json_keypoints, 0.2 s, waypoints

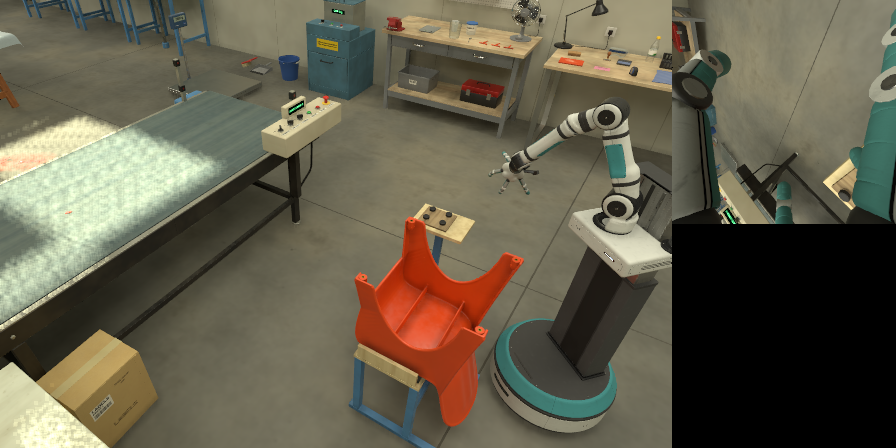R 204 -509 618, -29 -59 -75, 93 1 -37, 150, tips 0 -83 147, 113 -37 129, 49 67 147, -49 67 147, -113 -37 129. Base. Camera 1503 1125 1840, -20 -76 -62, -97 25 0
{"arm": {"points": [239.2, -437.7, 708.1, 125.1, -509.8, 649.4, 283.1, -507.4, 586.2], "thumb": [0.0, -83.3, 146.8], "index": [112.8, -36.8, 129.1], "middle": [48.7, 67.2, 147.0], "ring": [-48.7, 67.2, 147.0], "little": [-112.8, -36.8, 129.2]}, "base": [0.0, 0.0, 0.000]}

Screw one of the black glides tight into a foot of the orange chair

{"arm": {"points": [313.9, -512.6, 688.0, 210.6, -568.7, 613.2, 339.3, -551.6, 556.6], "thumb": [0.0, -71.2, 146.9], "index": [113.2, -37.0, 129.1], "middle": [38.8, 53.4, 147.0], "ring": [-38.8, 53.4, 147.0], "little": [-113.2, -37.0, 129.1]}, "base": [0.0, 0.3, 0.000]}
